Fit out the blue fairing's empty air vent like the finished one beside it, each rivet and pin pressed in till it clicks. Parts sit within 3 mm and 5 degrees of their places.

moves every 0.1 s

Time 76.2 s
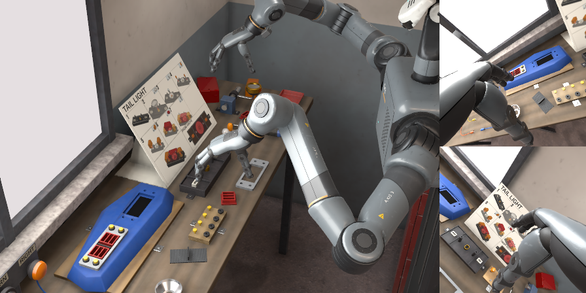C534 R515703665500600500401500514096t517487622i529606624m506607625r482607621e606684713 L509717552500600500599500486096t517513622i529394623m506393625r482393621e577715482

hold
hold
Lr501511502
Lr504542495
Lr505563468
Lr503550450
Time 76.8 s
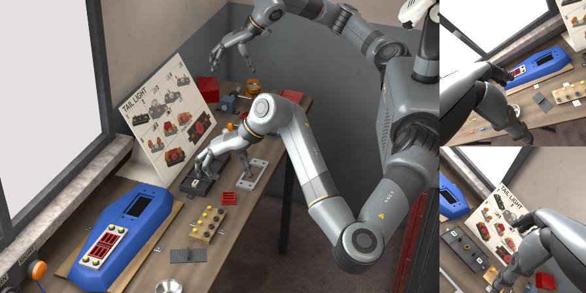C534 R515703665500600500401500514096t517487622i529606624m506607625r482607621e605684713 L509717552500600500599500486096t517513622i529394623m506393625r487450602e577715482

Lr501522458
hold
Lr500501493
Lm500501500r500499495
L498505500t500494502i499506501m500506500r500499496
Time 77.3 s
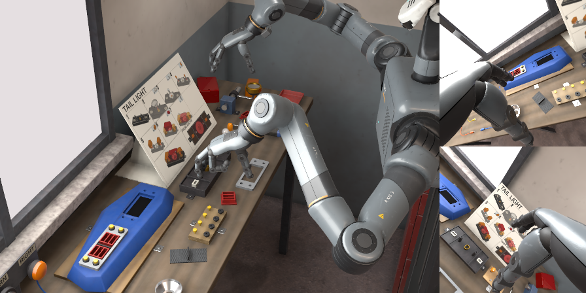C534 R515703665500600500401500514096t517487622i529606624m506607625r482607621e605684713 L509717552500600500599500486096t517513622i529394624m506394625r487460568e577715482

L495512501500499500500t500489502i499511501m500512500
L492522501500498500500t500488501i499511500m500512500
L488530502500497500500t500488500i499512500m500512500
L485537503500497500500t500490500i499512500m500512500
L483542503500497500500t500489500i499513500m500512500
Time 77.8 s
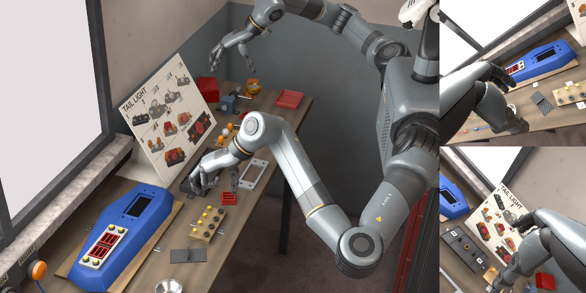C534 R515703665500600500401500514096t517487622i529606624m506607625r482607621e605684713 L503732553500600500600500491064t517495624i527415625m506413625r487460567e578719483

L483544502500496500500t500487500i499512500m500512500
L483545502500496501500t500489500i499512500m500512500
L483545503500496501500t500490500i499512500m500512500
L482545503500496500500t500491500i500505500m500505500
L482545503501497500500t500492500i500504500m500505500
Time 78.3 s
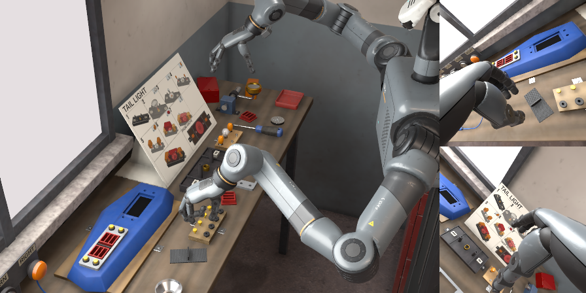C534 R515703665500600500401500514096t517487622i529606624m506607625r482607621e605684713 L493757555501600499600499498032t517478624i526430625m506429625r487460567e578728488

L482545503501497501500t500495499i500505499m500505499r500500499
L484541502500496501500t502477493i499515496m500515495r500500497e498511512
L486535502t500495499i500502500m500502499r500500499
L489527502500498501500t501484495i500506499m500506498r500500499
L492521502500498500500t499511503i501492502m500493503r500500502
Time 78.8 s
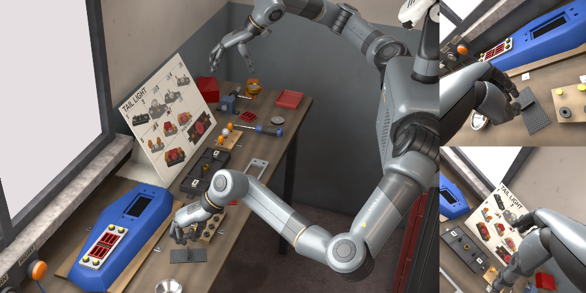C534 R515703665500600500401500514096t517487622i529606624m506607625r482607621e606684713 L485776556500600500600500503006t518461620i525440623m506439622r487460565e577734494

L495512500500498500500
L498505500t499512503
hold
hold
L501500500
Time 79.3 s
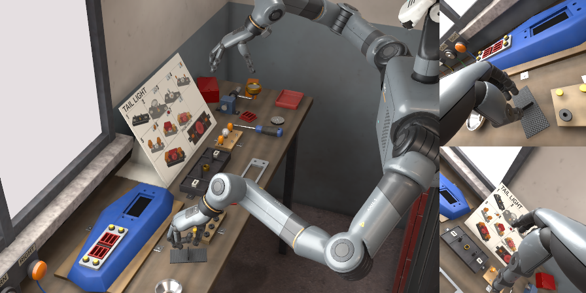C534 R515703665500600500401500514096t517487622i529606624m506607625r482607621e606684713 L484778556500600500600500504025t517474623i525432625m506432625r487460567e577735496

L500507500500501500500
L500515500
L501518501
L501516501
L500513500
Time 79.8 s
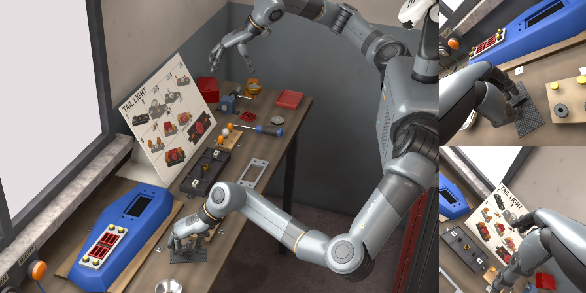C534 R515703665500600500401500514096t517487622i529606624m506607625r482607621e606684713 L484786557500600500600500503025t517474623i525432625m506432625r487460567e578737497

L500509500
L500505500501501501500
hold
L501501499500500500500
hold
Lt500499500i500501500m500501500
Lt500495500i500505500m500505500
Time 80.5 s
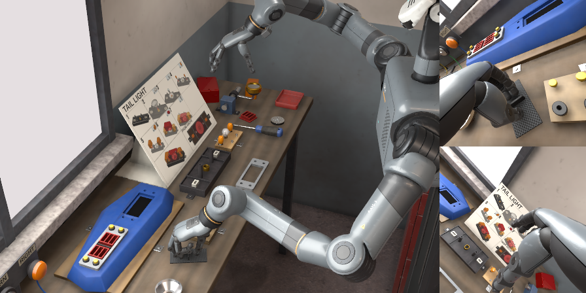C534 R515703665500600500401500514096t517487622i529606624m506607625r482607621e606684713 L484788557500600500600500503025t517474623i525432625m506432625r487460567e579738497

hold
Li500505500m500505500
Lt500496500i500505500m500505500
Li500505500m500505500
Lt500496500i500505500m500506500
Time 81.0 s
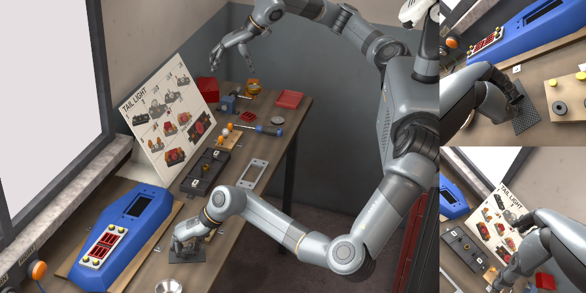C534 R515703665500600500401500514096t517487622i529606624m506607625r482607621e606684713 L484788557500600500600500503011t517468624i525441625m506441625r487460567e579738497

L500501500t500496500i500499500m500500499
Lt500496500
Lt500496500
Lt500496500
Lt500496500m500499501
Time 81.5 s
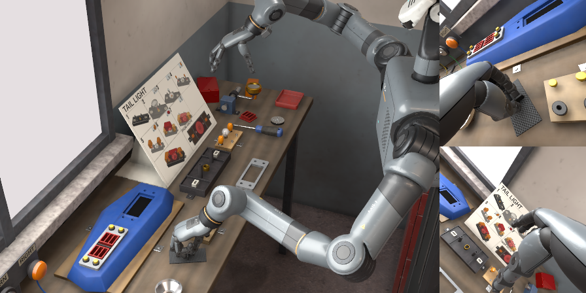C534 R515703665500600500401500514096t517487622i529606624m506607625r482607621e606684713 L485788557500600500600500503006t517462623i525439625m506440624r487460567e579738498

Lt500496500
Lt500497498i500503499m500502499
Lt501490496i499508498m500506497r500500497
Lt502483493i499511497m500509496
L500500500t502483493m500508497r500500497
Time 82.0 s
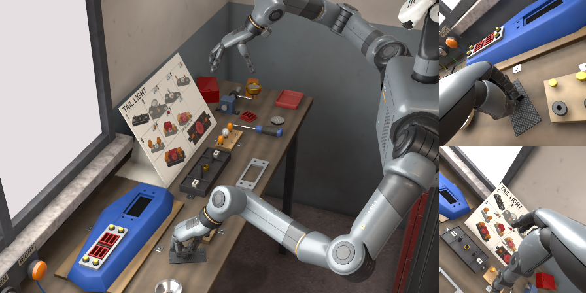C534 R515703665500600500401500514096t517487622i529606624m506607625r482607621e606684713 L484788557500600500600500503000t517458622i525442624m506442623r487460565e579738498

L500496500r500500497
L500491500r500500497
L500485500r500500497
L500479500r500500497
L501471496500502500500e496487489
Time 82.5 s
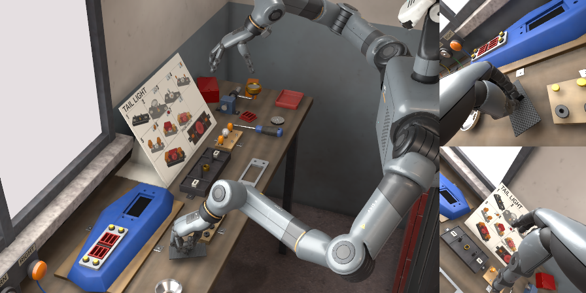C534 R515703665500600500401500514096t517487622i529606624m506607625r482607621e606684713 L484782557500600500600500503000t517457622i525442625m506442624r487460560e578736496

L502463490500505500500r500499497
L503455485500508500500
L505451482500510500500
L505449481500510500500r500499499
L505449481500510500500
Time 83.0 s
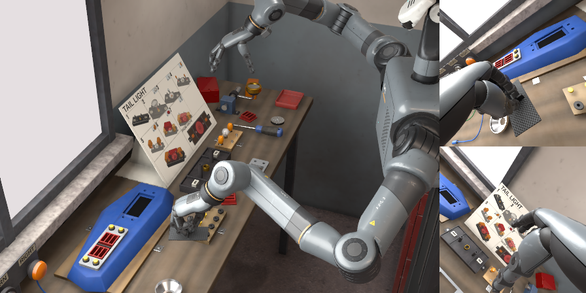C534 R515703665500600500401500514096t517487622i529606624m506607625r482607621e605684713 L486758548499600500599501488000t517457622i525442625m506442624r487458557e579725485

L505449481500511499500
L505449481500511499500
L505448481500510500500
L505449481500510500500
L505454482501509500500
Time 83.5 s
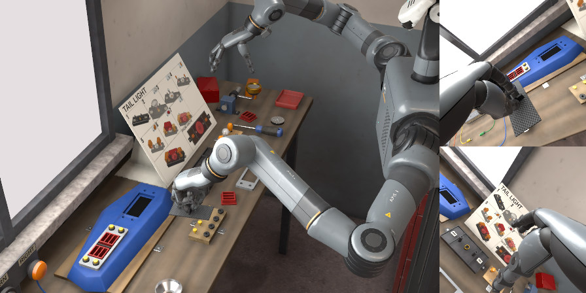C534 R515703665500600500401500514096t517487622i529606624m506607625r482607621e605684713 L489730538499600500595501468000t517457622i525442625m506442624r487458557e581711477

L504461484501508500500
L503469488500506500500
L502477492500505499500e499485497
L501486495e500491498
hold
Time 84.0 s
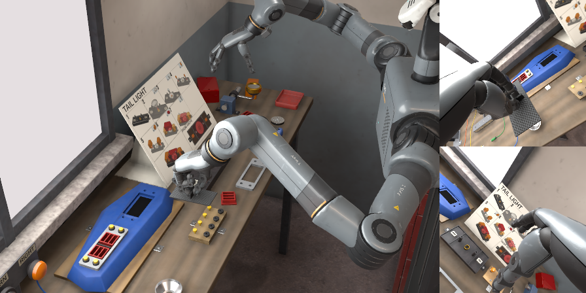C534 R515703665500600500401500514096t517487622i529606624m506607625r482607621e605684713 L491715532500600501591500458000t517457622i525442625m506442624r487458557e582703475

hold
hold
Li499510496r500499500
B500500498
B501500491
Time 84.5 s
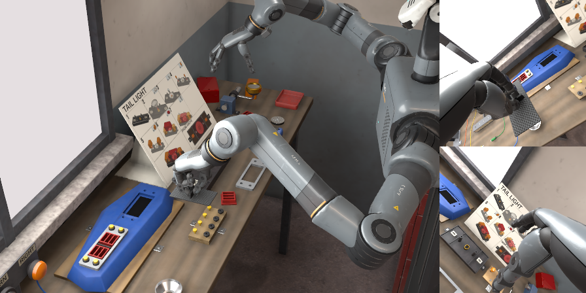C534 R515703665500600500401500514096t517487622i529606624m506607625r482607621e606684713 L491715532500600501591500458000t517457622i524442624m506442624r486457557e582703475

B502500478
R500500501 B503500463
R501500503 B503500450
L500499504 B504500441
B505500434
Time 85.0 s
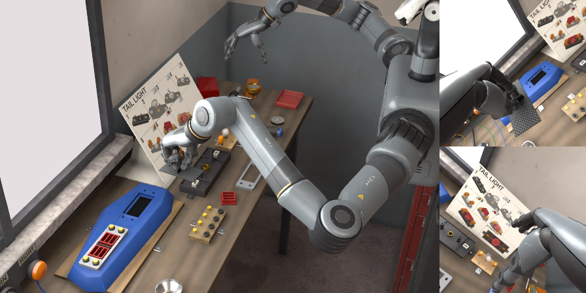C534 R528702687500600500405500530096t517487622i529606623m506607625r482607621e623684718 L482715560500600501583500444000t517457622i524442624m506442624r486457557e564704486

R501500501 B505500429
B506500425
L500500500 B506500424
L500500501500501501500 B506500427
B505500432
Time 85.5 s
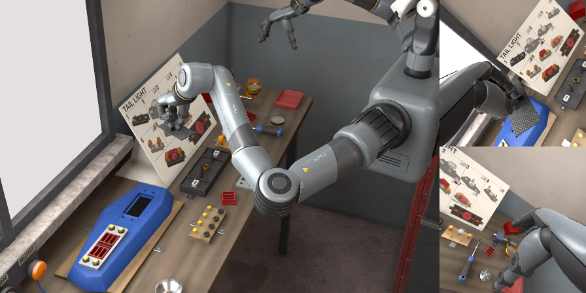C534 R560703719500600500418500557096t517487622i529606623m506607625r482607621e662684720 L477715611500600500562500421000t517457622i524442624m506442624r486457557e532704519

L501499499500500500500 B504500440
B504500449
R500499498 B503500461
L499500498 B502500474
R498500499 L499500498 B501500488
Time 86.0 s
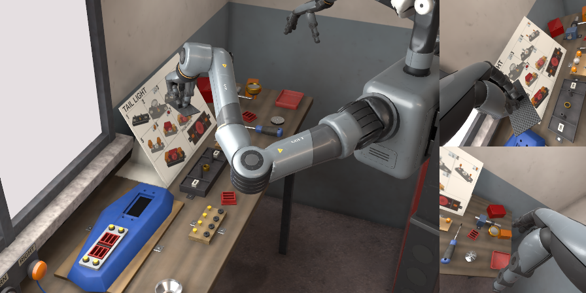C534 R576703729500600500426500568096t517487622i529606623m506607625r482607621e678684717 L480715633500600500551500414000t517457622i524442624m506442624r486457557e523703534

R498499498 L499500497 B507500498
B520500502
B534500501
B540500499
B537500499
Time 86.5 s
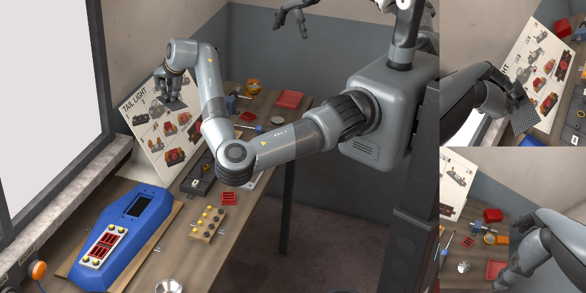C534 R564703739501600500426500567096t517487622i529606623m506607625r482607621e668684725 L469715642500600500551500414000t517457622i524442624m506442624r486457557e514703542

L500500502 B525500499
hold
hold
hold
hold
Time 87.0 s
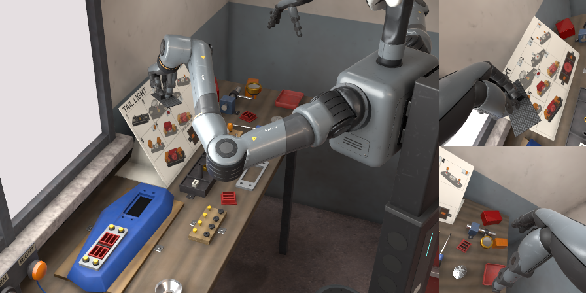C534 R564701739500600501426499568096t517487622i529606623m506607625r482607621e664684729 L468713643499600501551501414000t517457622i524442624m506442624r486457557e509703546

hold
hold
hold
Lt503485494m500506497
hold
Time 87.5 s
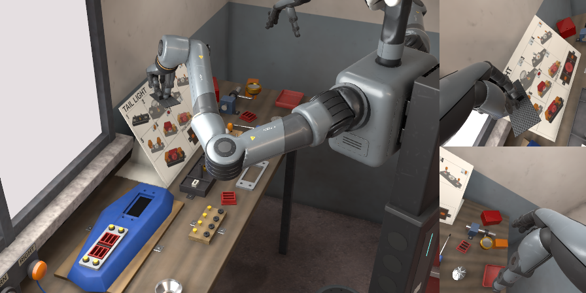C534 R561703742501600500426500568096t517487622i529606623m506607625r482607621e664684730 L466715645501600500551500414000t517458622i524442624m506442624r486457557e509703547

hold
L501506494500503500500
L500515488500506500500
L502520480500510500500
L504523471500512500500
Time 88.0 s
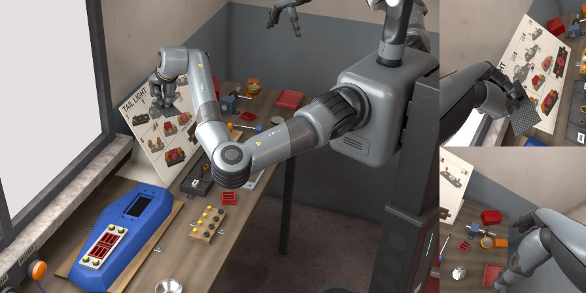C534 R561703742501600500426500568096t517487622i529606623m506607625r482607621e664684730 L467722638500600501541500409000t517458622i524442624m506443624r486457557e512705541

L506527465500514500500
L505531463500516500500
L501534465500517500500
L496534466499517500500
L492534467499517500500
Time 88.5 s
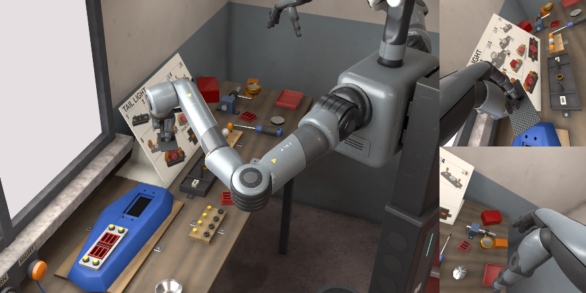C534 R562703741500600500426500568096t517487622i529606623m506607625r482607621e664684730 L467739618500600501512501401000t517458622i524442624m506443624r486457557e523712528

L488533468500517500500
L484533470500517500500
R500500500 L480533472499517501500
L476534473499517501500
L474533475499517500500
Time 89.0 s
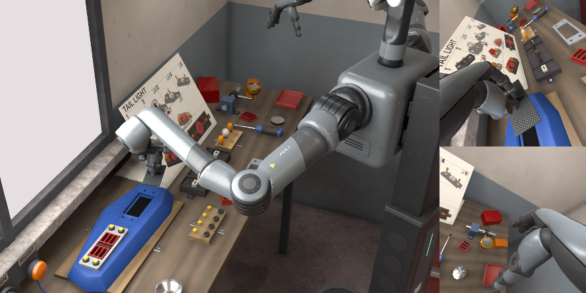C534 R562702741500600500426500568096t517487622i529606623m506607625r482607621e664684730 L457758603501600501479501402000t517458622i524442624m506443624r486457557e523717531

L475529478500515500500
L478524482500512501500
L484519486499509501500
L489512490499507501500
L494506494
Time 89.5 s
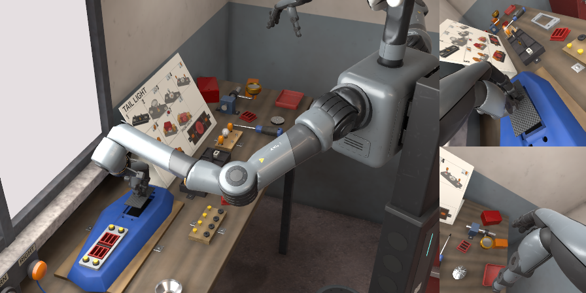C534 R562703741500600500426500568096t517487622i529606623m506607625r482607621e664684730 L448768595501600501461501408000t517458622i524442624m506443624r486457557e517719542

hold
hold
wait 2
L500500500
L500502501500501500500
L500505501
